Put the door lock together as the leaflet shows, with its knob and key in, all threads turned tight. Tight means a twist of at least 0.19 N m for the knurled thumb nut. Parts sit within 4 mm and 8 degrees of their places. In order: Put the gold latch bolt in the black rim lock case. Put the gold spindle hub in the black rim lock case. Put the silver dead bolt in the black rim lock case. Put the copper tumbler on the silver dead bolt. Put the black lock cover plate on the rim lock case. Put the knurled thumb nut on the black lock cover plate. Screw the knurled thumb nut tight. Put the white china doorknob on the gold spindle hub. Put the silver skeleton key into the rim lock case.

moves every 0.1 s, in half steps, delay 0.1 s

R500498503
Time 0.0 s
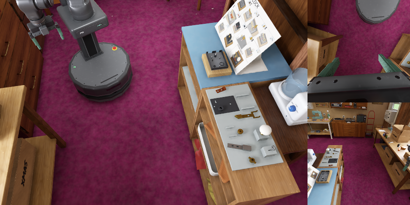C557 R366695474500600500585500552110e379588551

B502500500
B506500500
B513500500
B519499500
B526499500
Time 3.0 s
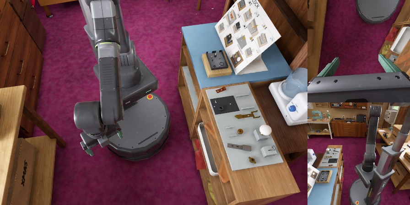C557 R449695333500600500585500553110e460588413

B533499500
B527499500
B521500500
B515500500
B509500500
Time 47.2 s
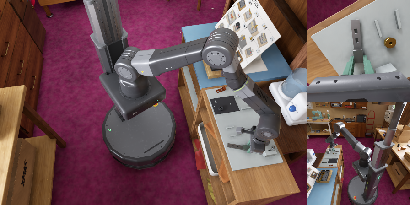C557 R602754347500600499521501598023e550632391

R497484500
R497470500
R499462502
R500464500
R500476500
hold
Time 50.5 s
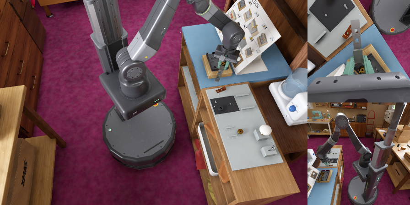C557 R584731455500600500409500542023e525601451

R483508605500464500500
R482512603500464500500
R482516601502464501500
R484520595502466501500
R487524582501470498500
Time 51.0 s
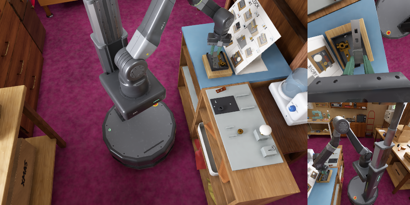C557 R580735483499600500400499509023e523605466

R490526555501476498500
R494524529502484501500
R498514509
hold
hold
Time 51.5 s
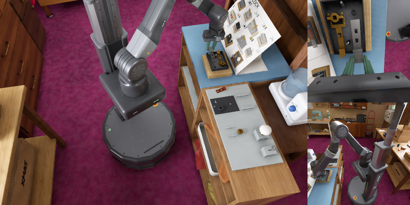C557 R577741497499600500401499490023e524610475

hold
hold
hold
R500498497
R501498496
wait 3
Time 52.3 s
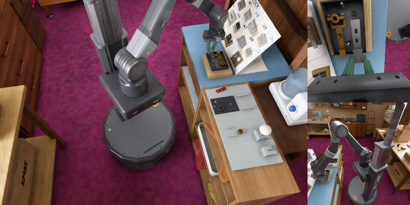C557 R578741496499600500401499490023e524610474

R498504499500500497500
R498510499
R498512499498498499500
R498510499
R498512499
R500514497
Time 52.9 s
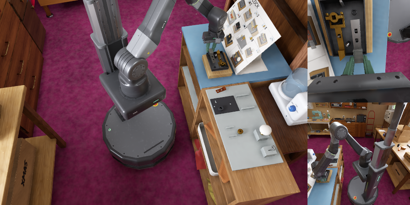C557 R577744496500600500401500489023e525611476

R500514497
R498512499
R498506499
hold
hold
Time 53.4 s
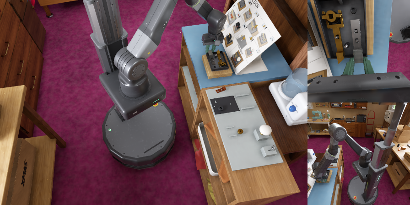C557 R577747496501600499401500489023e527613477

R500502500500500500510
hold
hold
hold
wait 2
R500482497
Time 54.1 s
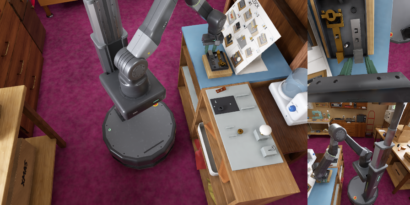C557 R578747496500600499401500489033e527613477

R500454497
R501440480501512498500
R505446451500532500500
R511462423502548501503
R516478405502554501500
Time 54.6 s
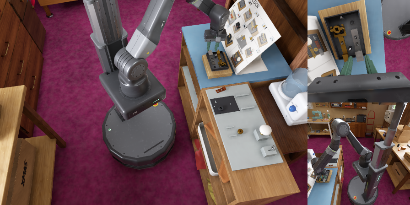C557 R579736490501600500400501505033e523607471

R518490397500558500500
R518498394500558500500
R518502394500558500500
R518508394500558500500
R515514394500558500500
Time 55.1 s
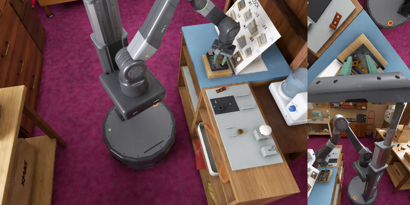C557 R584735462500600501417500556036e526603456

R515520397500558500500
R516528405498556499500
R515540415497552500500
R510542437499542502500
R503536466500528500500
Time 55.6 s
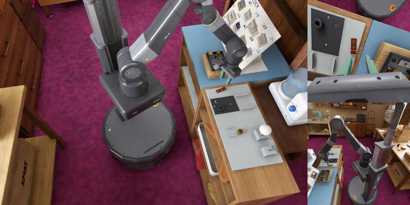C557 R589743437500600500456500590036e535607444

R499524486498516499500
hold
hold
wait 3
R499498502
hold
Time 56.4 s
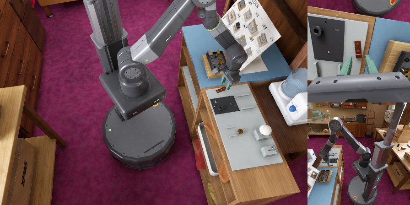C557 R589747434500600500465500594036e539610442

R499498502
hold
hold
R498504499
R498512499
R497518497
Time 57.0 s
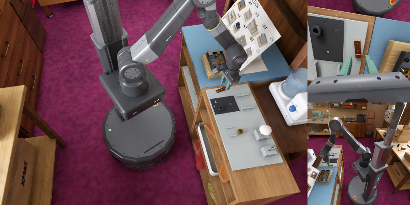C557 R589748434500600500465500594036e540610442

R497522497
R497526497
R498524499
R499514502
hold
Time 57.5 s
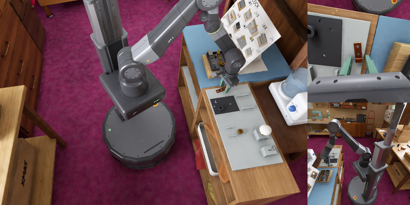C557 R589754433500600500465500594036e544614443

hold
R498498499501500498464
hold
hold
hold
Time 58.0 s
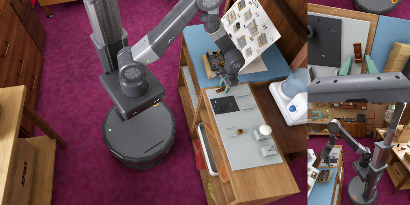C557 R589754434501600500465500594036e544615443

hold
hold
hold
R498484499
R498470499
R497464500
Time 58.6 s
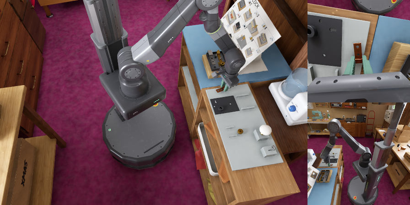C557 R589752434501600500465500594019e543614442

R499466502
R500478500
hold
hold
hold
R497488503500512500500
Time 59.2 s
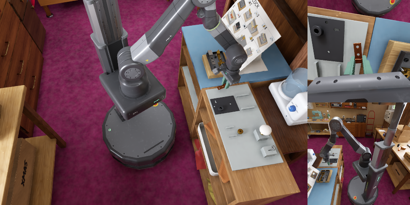C557 R589747434501600500465500594019e539610442

R496476507500528500500
R493464523500548500500
R490460539500562500500
R488464553500570500500
R485474561502574501500
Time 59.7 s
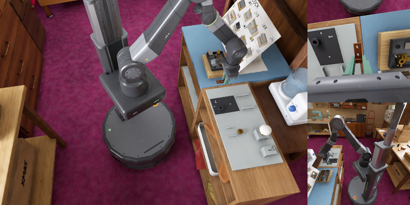C557 R588740438501600500497500600019e534606444

R485482563502574501500
R485488563502574501500
R485492566500576500500
R485496566500576500500
R485502566501574498500
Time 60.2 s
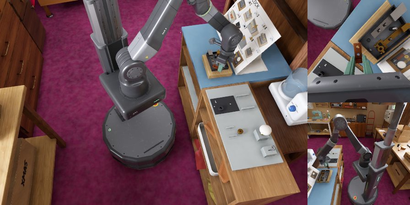C557 R584736456500600499562500578019e528603452

R485508563501574498500
R487514558502570501500
R489520549502562501500
R492522530501546498500
R494518513501530498500
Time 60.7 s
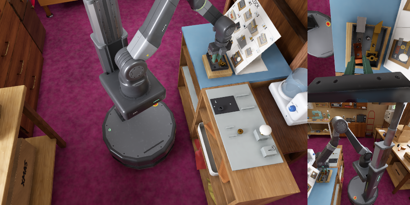C557 R581739472500600500597501524019e527605462

R497508503
R500502500500504500500
hold
hold
hold
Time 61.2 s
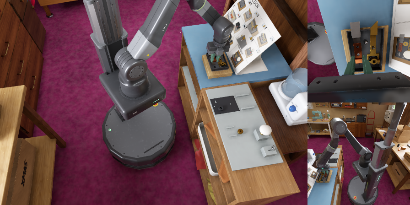C557 R580741474500600500599500510019e528607463

hold
hold
R498498496
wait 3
R500506500
R499512502
R499514502
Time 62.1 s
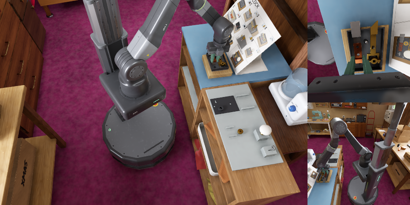C557 R580742474500600500599500510019e528607463

R498512499
R498512499
R498514499
R500510500
hold
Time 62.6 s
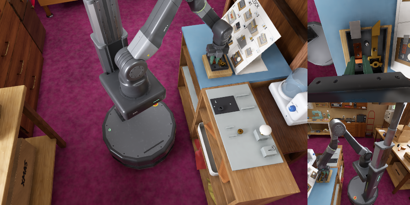C557 R580746474500600500599500510019e530609465

hold
R498502499501500498510
R498502499501500498503
R498498499
R498476499
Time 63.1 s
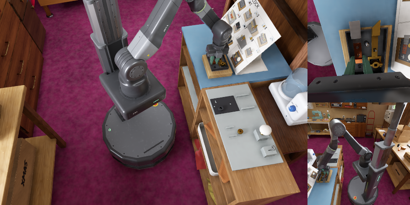C557 R580746474501600500599499510024e530609465

R495452493500498503500
R493444468502494501500
R497454439500490500520
R498470414500486500500
R497482402500484500500
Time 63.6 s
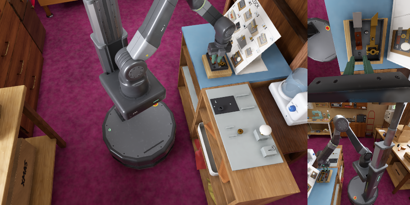C557 R580735465501600500599499516022e525603458

R497490397500484500500
R495496395499484502500
R495500395499484502500
R495504395500484500500
R495508395498482499500
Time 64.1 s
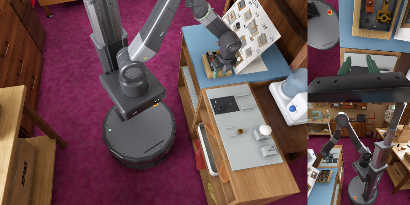C557 R579734438500600501595500531042e525600444

R497512397498482499500
R497516400500484500500
R496522401500486500500
R495530411497486500500
R495536427497486500500
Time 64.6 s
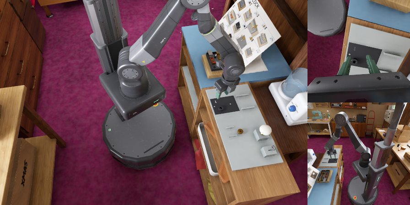C557 R579739410500600501589499545042e530602429

R497536455498490499500
R498528477500494500500
R498514493
hold
R497498500498500499500
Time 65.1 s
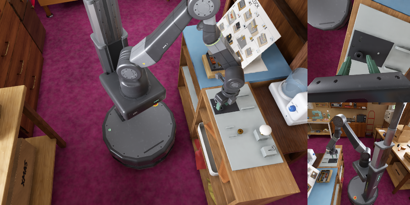C557 R579746401499600501586500551042e537607422

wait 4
R499498502
hold
hold
hold
R499516502
R497530503
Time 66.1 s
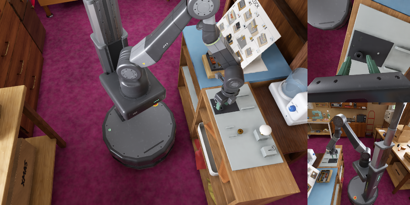C557 R579746402500600500586500551042e536607422

R499530502
R497522500
R497516500
R497510500
hold
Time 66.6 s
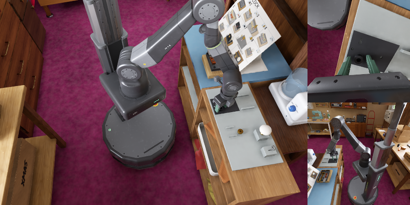C557 R578753402500600501586500551042e541612422

R500500500
R499500502498500499460
R497500500498500499460
R497498500500500500460
R498498499500500500466
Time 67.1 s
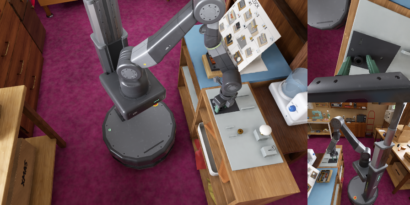C557 R578754402500600500586500551034e542612422

hold
hold
R497496500
R497484500
R499468502
R499462502
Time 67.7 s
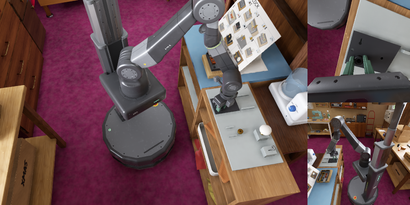C557 R578752402500600500586500551024e541611422

R499462502
R498476499
hold
hold
R499498502
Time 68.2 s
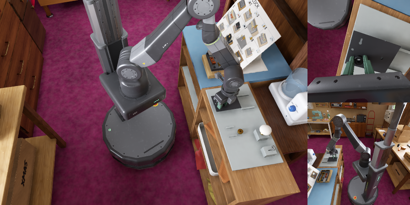C557 R578746402500600500586500551024e536607423

R499494502501498498500
R499480507501490498500
R503464518501478498500
R506452548500462500500
R512450574500448500500
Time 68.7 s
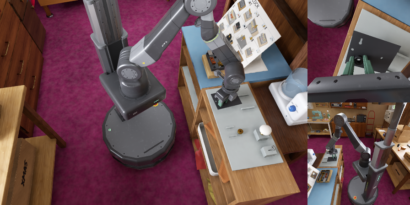C557 R579741405500600500579500561024e534605424

R517458594500440500500
R519468601501438498500
R519476604501438498500
R518484605503438500500
R519490606502438501500
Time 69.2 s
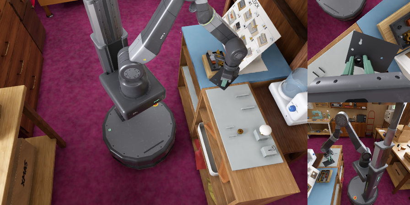C557 R584733431500600500534500594024e527601437

R519494606500438500500
R519498606501438498500
R519502604503440500500
R518510598503442500500
R516516585503448500500
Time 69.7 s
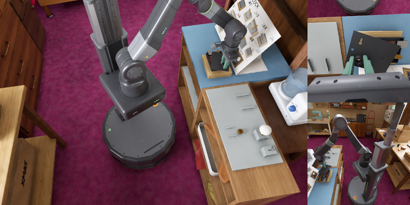C557 R589733459500600500477500597024e528603452

R510518559501462498500
R505518531500476500500
R502510513502488501500
R500502503
hold
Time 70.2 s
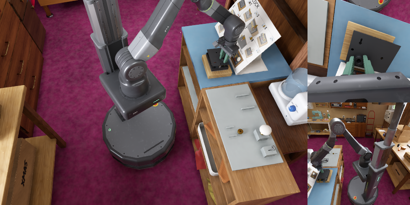C557 R591737471500600500452500588024e531608460

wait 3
R500498497
hold
hold
R498496499
hold
hold
R498502499
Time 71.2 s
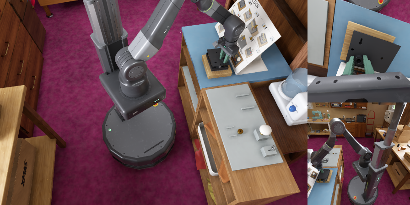C557 R591737471500600500453500588024e531608460

R498508499
R498512499
R498510499
R498510499
R498510499
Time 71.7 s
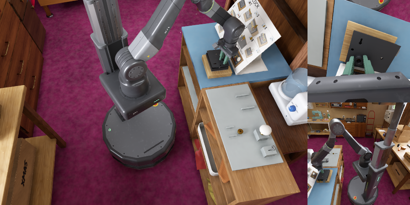C557 R591740471500600500453500588024e533610461

R498510499
R498510499
hold
hold
hold
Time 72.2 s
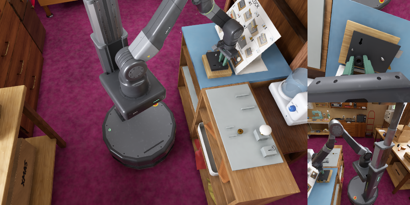C557 R591743471500600500453500588024e534611461

hold
R498500499
hold
hold
R497502500501500498511
hold
R497502500500500500500
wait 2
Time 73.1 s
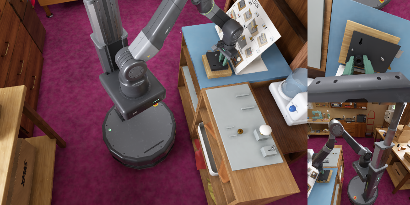C557 R591743471500600500452500588027e534611461

R498502499
R498490499
R498470499
R501456480
R502458446500498500500
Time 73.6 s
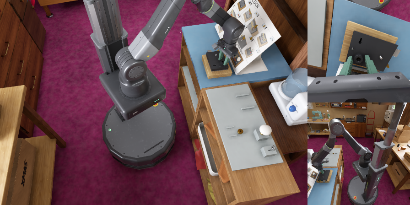C557 R591739470500600500452500588035e533610461

R501470416500496500506
R504480400500494500500
R504488392500494500500
R502492391
R502496391498496499500
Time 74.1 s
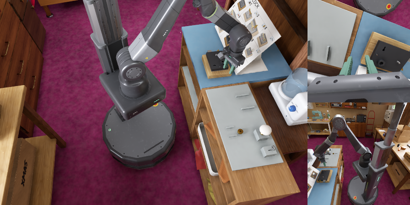C557 R592733446500600501449499586041e531604448

R505500390498494499500
R505502390
R502502391500496500500
R502504391500494500500
R504506392497494500500
